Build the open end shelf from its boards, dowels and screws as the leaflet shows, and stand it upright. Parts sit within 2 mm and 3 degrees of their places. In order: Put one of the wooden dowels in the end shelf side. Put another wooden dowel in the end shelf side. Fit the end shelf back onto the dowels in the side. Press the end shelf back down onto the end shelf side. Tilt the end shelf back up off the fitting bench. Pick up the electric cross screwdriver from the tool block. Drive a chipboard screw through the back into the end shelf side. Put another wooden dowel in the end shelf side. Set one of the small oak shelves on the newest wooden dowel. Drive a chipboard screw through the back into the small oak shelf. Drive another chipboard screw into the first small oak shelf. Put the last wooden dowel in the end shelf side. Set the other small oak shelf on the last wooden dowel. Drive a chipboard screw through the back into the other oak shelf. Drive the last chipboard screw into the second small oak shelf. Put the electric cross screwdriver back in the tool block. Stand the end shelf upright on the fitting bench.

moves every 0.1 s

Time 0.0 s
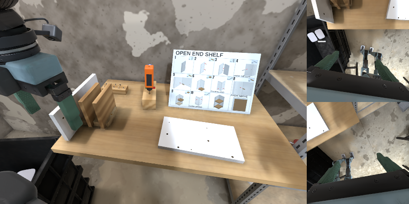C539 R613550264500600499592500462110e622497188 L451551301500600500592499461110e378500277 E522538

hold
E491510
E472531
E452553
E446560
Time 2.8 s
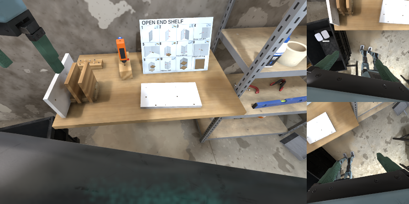C554 R605547312500600501599500484110e624490237 L439548311501600502599500484110e380487260 E509553

R501502503498500500500e495491505 L500499503498500500500e506486502
L500503503
R500502501
hold
hold
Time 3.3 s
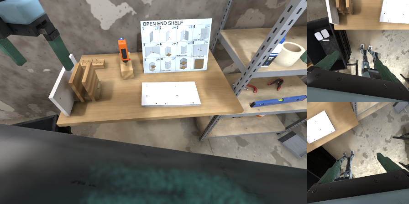C554 R606551317500600499599500484110e624491243 L440552316501600499599499484110e383486265 E509553

hold
L499499500
L496498501500499500500
L491497503501498500500
L485496504502496499500
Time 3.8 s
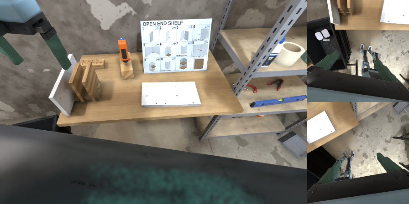C554 R606551317500600499599500484110e624491243 L439551316501600500599499485110e381487264 E509553

L479495505503495499500
L474495505503493499500
L470496506504492499500e484513483
R500500500 L467498506504492498500e482516482
L464500504503492498500
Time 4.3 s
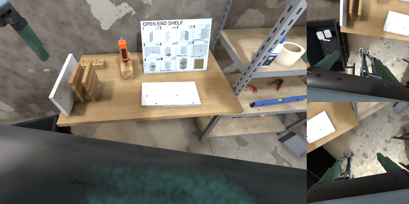C554 R606551317500600499599500484110e624491243 L424549320503600507600497498110e373494256 E509553

L462502504503491497500
L462507504502491497500
L463511503501491497500
L466515503500492497500
L470519503500493497500e485538496
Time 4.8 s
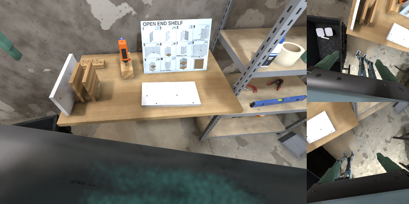C554 R606551317500600499599500484110e624491243 L404554322509599510599490514110e362511250 E509553

L475522505499495497500e486541501
L481525506498496497500e489542506
L486526508498497498500e493538510
L493528510497499498500e496538515
L499525512497501499500e499534518
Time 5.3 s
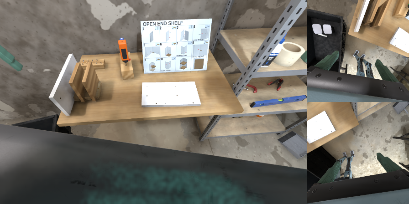C554 R606551317500600499599500484110e624491243 L395567326514599508597485520110e357533253 E509553

L504525513497502501500
Re500500500 L508523515497503502500e505529526
L511518516498504502500e507524526
L514515517498505503500e510520530
L515514516498505504500e511516529
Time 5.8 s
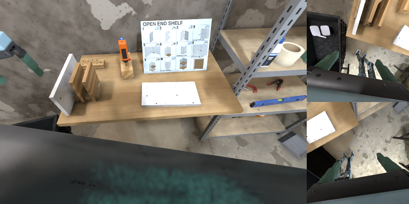C554 R606551317500600499599500484110e624491243 L399578334512599502598488515110e360547267 E509553

L514508516499505505500e511511526
L514505514499505505500e511507524
L513503512500504504500e510504520
L511503510500504504500e509503517
L509501509500503504500e508501515
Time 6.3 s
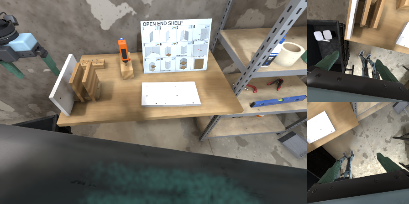C554 R606551317500600499599500484110e624491243 L406581341503600500600497506110e365551279 E509553

L507500507500502503500e506500511
L505500504500501502500
L502500502500501501500
hold
L500500500
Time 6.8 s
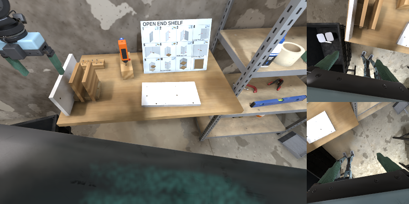C554 R606551317500600499599500484110e624491243 L408581343500600500600500504110e368551283 E509553

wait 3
R501500500
R503500500501501500500
R505501501503502501500
R508501501505503501500
R510502501505503501500
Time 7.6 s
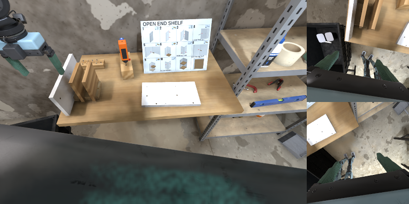C554 R608551317499600503598501481110e626492240 L408581343500600500600500504110e368551283 E509553

R512502502507504502500e507504488
R514502503508505502500e508505486
R515503503509505502500e510508484
R516504504510505503500e511510483
R516505504512506504500e513514481
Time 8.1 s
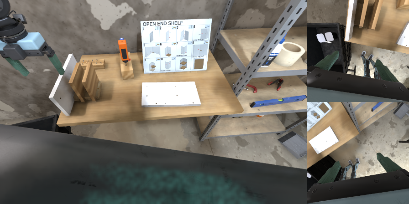C554 R615553319496598519596509474110e631496233 L408582343500600500600500504110e368551283 E509553

R516505505513506504500e513515480
R515506505513506505500e513517479
R514506506514506506500e514521479
R511507507515506507500e515526478 L500500500
R508507509517505508500e514528480
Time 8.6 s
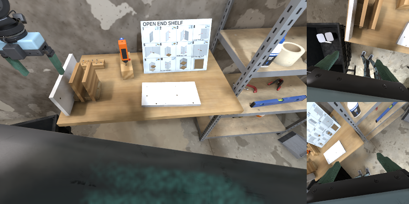C554 R623556322490589544591526468110e638506221 L408581343500600500600500504110e367551283 E509553

R504507511518504509500e513531481
R499505513518504510500e512533483
R493505514518503511500e511537488
R487500516520501512500e510541490
R480497518522500512500e509545493
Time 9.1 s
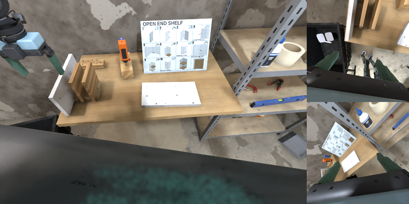C554 R621558329478566572581553476110e644525213 L408581342500600500600500504110e367551282 E509553

R476489521525498510500e506543498
R478479522529495502500e504538502
R485472521532493491500e502530505
R492464518533494481500e501519505
R496461512533495474500e499512504
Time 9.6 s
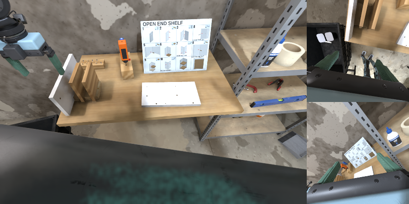C554 R612546340471522593585551515110e646543214 L408581342500600500600500504110e367551282 E509553

R496459507533496469500e500506503 Le501500500
R495459502532497467500e500504502
R490460499534496462500e499504503
R484467495533496463500
R480469490532496464500
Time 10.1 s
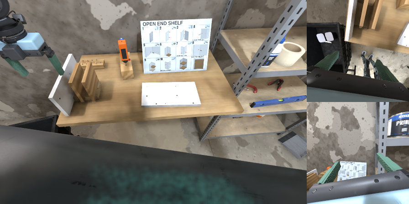C554 R607525340465484592592477531110e646545216 L408581342500600499600500504110e367551282 E509553

R474472484532495464500
R470480481532494464500
R467488479532493464500e500501505
R466495477531492464500e500499504
R465501475531491464500e500499505
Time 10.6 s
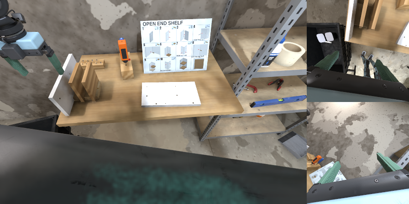C554 R591515330437467570549413504110e646546218 L408581343500600500600500504110e367551282 E509553

R466512474530491464500
R468518474529490465500
R472524474528488465500
R476530475527487466500e500498506
R481536477526487466500e500496505
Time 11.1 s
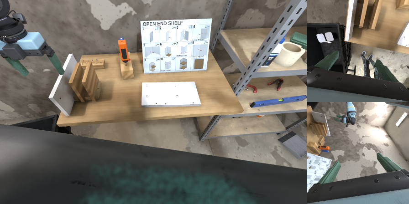C554 R575526316410489541491410457110e646546221 L408581343500600500600500504110e368551283 E509553

R487539478525486467500e500497505
R494542481522485468500e500499506
R500543483520485468500e500499505
R506542485518485469500e500497504
R511542487516484470500e500497505
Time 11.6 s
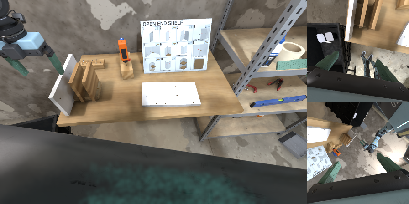C554 R572548306408533520465452420110e646545223 L408581343500600500600500504110e367551282 E509553

R517540490515484471500e500498505
R521537492513484472500e500497504
R525534493510485473500e500497504
R528530494509486474500e499497506
R530527495507487475500e499497506
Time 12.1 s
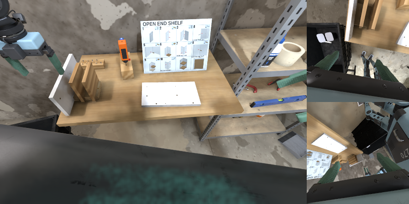C554 R584568302432573509476489404110e646543226 L408581343500600500600500504110e368551283 E509553

R531521496505488476500e500496503
R531517497504488477500e500496503
R531514498503489479500e500497503
R530511499502491481500e500497502
R529509498501492482500
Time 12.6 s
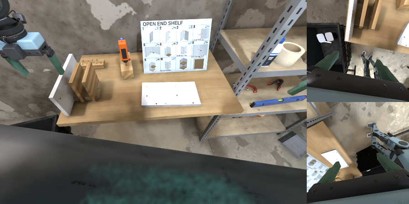C554 R601577300465593504495502400110e646541227 L408581343500600500600500504110e368551283 E509553

R527505498501492484500
R524503498500493486500
R522502499499495487500
R519501499499496488500
R516500499499496490500e500495501
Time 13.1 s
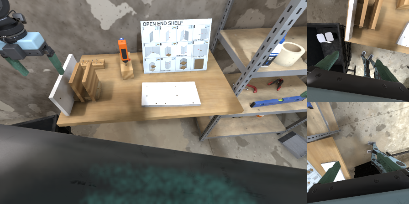C554 R614579299490599501507502400110e646541228 L408581343500600500600500504110e368551283 E509553

R514499499499497492500
R511499499500498494500
R508500499500499496500
R505499499500499498500
hold
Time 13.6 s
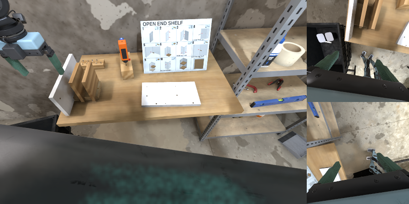C554 R619579299499600500511500401110e646540228 L408581343500600500600500504110e367551283 E509553

R500500500500500499500
hold
hold
hold
B504501497
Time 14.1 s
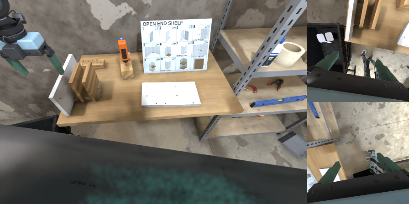C554 R619579299500600500511500401110e646540228 L408581343500600500600500504110e367551282 E509553

B514505491
B528509483
B540512476
B549514470
B556516466
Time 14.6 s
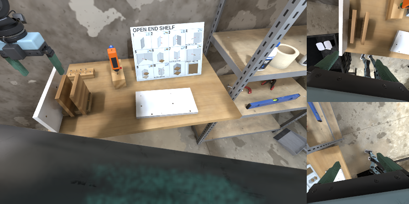C554 R619579299500600500511500401110e646540227 L408581343500600500600500504110e367551278 E509553

B559517464
B559517464
R500500501 B556517466
B550515469
B541512474
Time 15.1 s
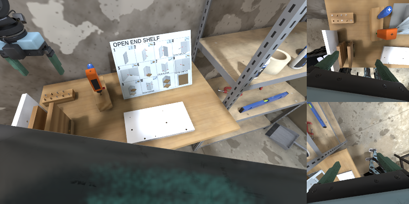C554 R619579299500600500511500401110e646540227 L408582342500600499600500504110e368551278 E509553

B530509481
B517505489
hold
hold
hold
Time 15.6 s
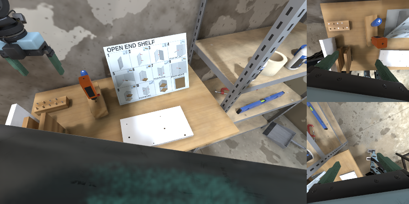C554 R619579299500600500511500401110e646540229 L408581343500600500600500504110e367551283 E509553

hold
hold
hold
hold
hold
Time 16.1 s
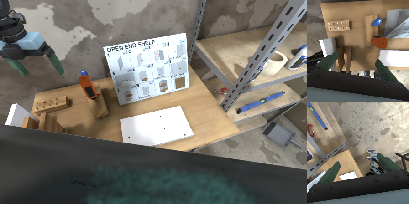C554 R619579299500600500511500401110e646540229 L408581343500600500600500504110e367551283 E509553

L490517505500499500460
L479534511500499500460
L474542513500499500460
L474540513500499500460
L475540513500498500460
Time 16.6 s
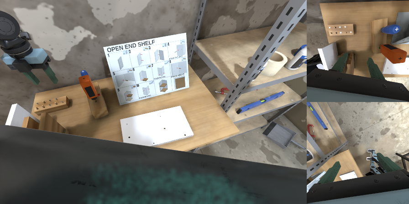C554 R619579299500600500511500401110e646540228 L397599349500600499600500506053e366554279 E509553

L475540513501498500462
L475540513
L475540513500499500500
L476540512500498500500
L476541512
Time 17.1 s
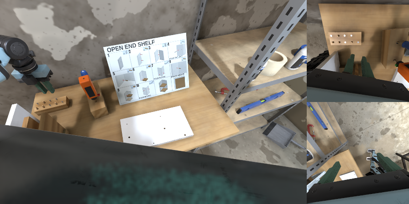C554 R619579299500600500511500401110e646540228 L383621356500600499600500509022e368560280 E509553

L475540513501499501500
L477537512
L486523507500499500500
L495508502
L500500501
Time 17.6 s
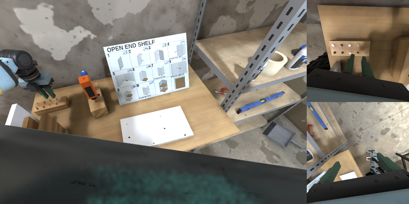C554 R619579299500600500511500401110e646540228 L375634360500600500599500511022e372566284 E509553

hold
L501502500
L501513498
L502524497e502505500
L501524497
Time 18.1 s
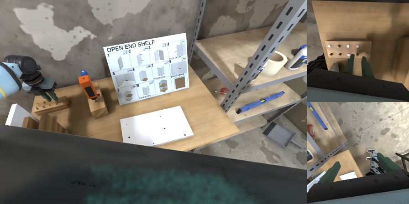C554 R619579299500600500511500401110e646540228 L376639359500600500599500511022e372567284 E509553

L500516499
L500513499
L500512500
L501507500
L500502500
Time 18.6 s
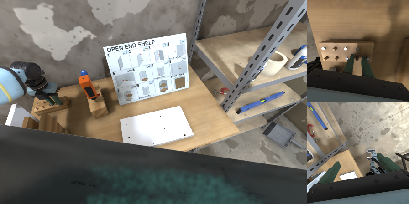C554 R619579299500600500511500401110e646540228 L376646358500600500599500511022e374570285 E509553

hold
L500500500500500500478
L500500500
hold
L500500500
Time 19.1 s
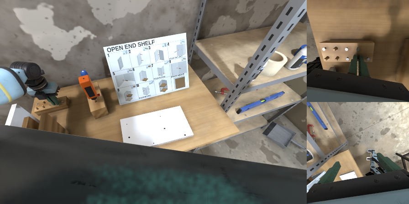C554 R619579299500600500511500401110e646540228 L376646358500600500599500511006e374570285 E509553

hold
hold
hold
hold
hold
hold
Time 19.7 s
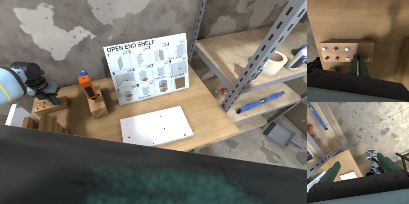C554 R619579299500600500511500401110e646540228 L376646358500600500599500511006e374570285 E509553

L500491500
L501480499
L506472494501501500500
L514471487500503500500
L524478477500504500500
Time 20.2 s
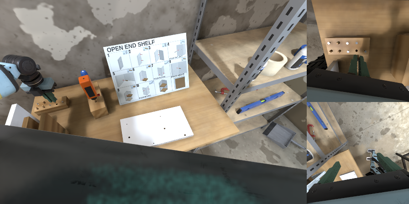C554 R619579299500600500511500401110e646540228 L379636356500600500600500509006e369565281 E509553

L534487469500506500500
L539492465499507500500
L542493467499507499500
L544495472500507499500
L547497477500507500500
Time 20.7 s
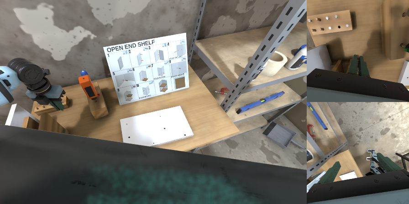C554 R619579299500600500511500401110e646540228 L400630339500600501600500497006e364560272 E509553

L550499481499507500500
L551500485499507500500e509510514
L552500487500507499500
L553499487500507499500
L553500486500507500500
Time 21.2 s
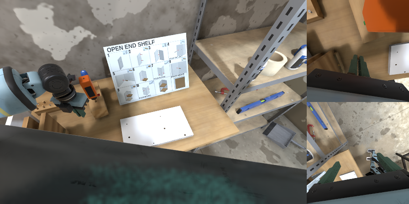C554 R619579299500600500511500401110e646540229 L427630330500600500599500484006e369566280 E509553

L553500487500507500500
L553500487500507500500
L553500487500507500500
L553501487500507500500
L553500486500506500500
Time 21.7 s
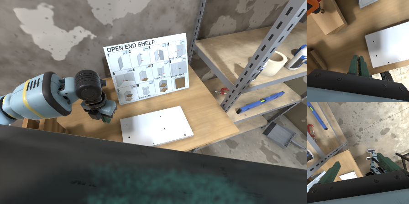C554 R619579299500600500511500401110e646540228 L456630322500600500596500471006e385579292 E509553

L553500487500506499500e540516524
L553500487500507499500
L552500487500507500500
L553500486500507500500
L553500486500507499500e548503519
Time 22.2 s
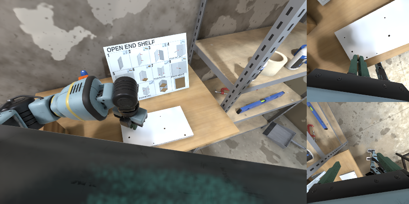C554 R619579299500600500511500401110e646540228 L484630315500600500591500459006e409587304 E509553

L553499487500507500500e548495520
L552499489500507500500e550497515
L553500492500507500500e551500509
L552500497500507499500
L552499503500507499500
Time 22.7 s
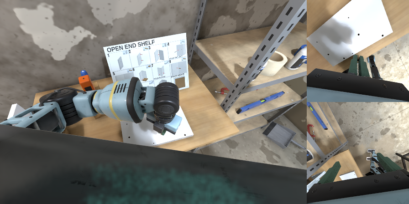C554 R619579299500600500511500401110e646540229 L513630310500600500585500447006e437586311 E509553

L552500509500507499500
L550501512500507500500
L543505512500506500500
L533512510500504499500
L519522507501502499500
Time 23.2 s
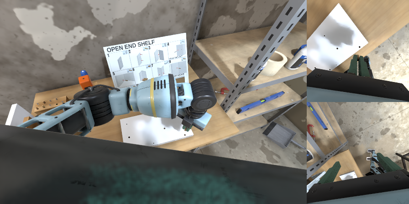C554 R619579299500600500511500401110e646540229 L537633315499600500579500438006e461582309 E509553

L507527503501501499500
L501519501
L499507500
L499501501500500500500
hold
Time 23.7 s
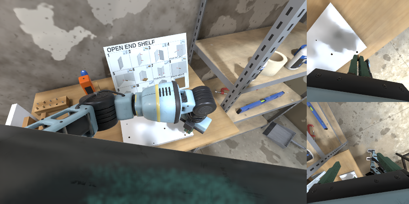C554 R619579299500600500511500401110e646540228 L539640316500600500578500437006e462585307 E509553

L499501500
L499507500
L498514501
L498514500
L499510500
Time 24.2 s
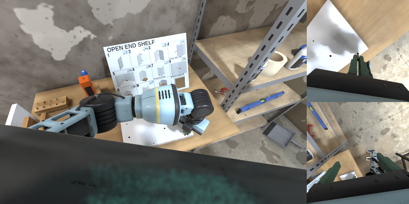C554 R619579299500600500511500401110e646540228 L538645316500600500578500437006e462587306 E509553

L500505500
L500502500
hold
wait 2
L500501500
L500503500
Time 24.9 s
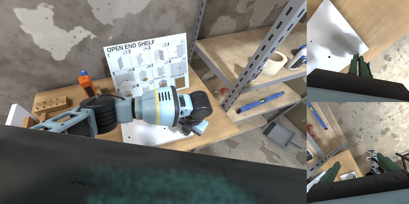C554 R619579299500600500511500401110e646540228 L538646316500600500578500437006e462587306 E509553

L500504500
L500504500
L500504500
hold
hold
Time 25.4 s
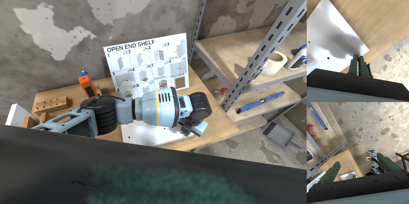C554 R619579299500600500511500401110e646540229 L538648316500600500578500437006e462588305 E509553

L500505500
L500509500
L500511499
L500513499
Le500501500
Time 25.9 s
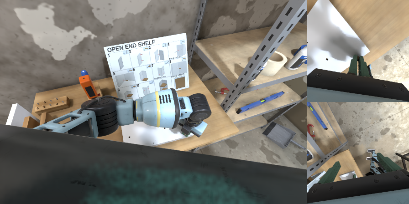C554 R619579299500600500511500401110e646540229 L539650317500600501578500437006e463589305 E509553

hold
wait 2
L500506499
L500503499
L500501499
L500498499
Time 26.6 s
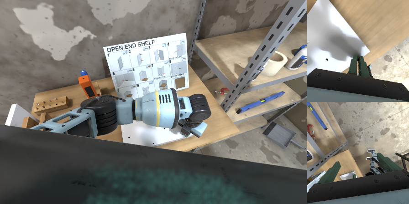C554 R619579299500600500511500401110e646540228 L538650316500600501578500437006e462588305 E509553

hold
hold
hold
hold
hold
L500500500500500500518
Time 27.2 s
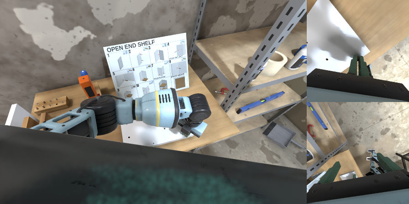C554 R619578299500600500511500401110e646540228 L538650316500600500578500437006e462588305 E509553

L500501500
hold
hold
L500498500
L500485500
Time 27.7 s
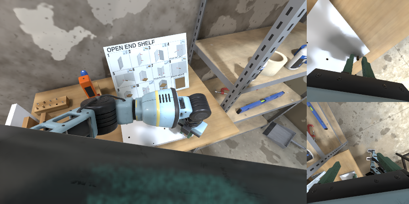C554 R619579299500600500511500401110e646540228 L538649316500600500578500437024e462588305 E509553

L498470500500499500500
L486465500500496500500
L472468499500491500497
L459474500500487500500
L452478499500484501500e455499507
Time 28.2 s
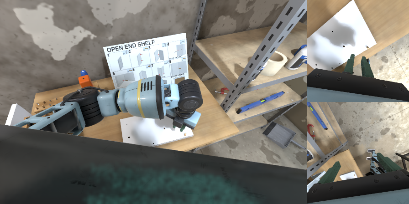C554 R619579299500600500511500401110e646540228 L528633316501600501585500447021e451585310 E509553

L449481498499483501500e452497506
L448481499500483500500e450488507
L448481499500483500500e448480508
L448480499499483500500e449477504
L448483499499483501500e450483497
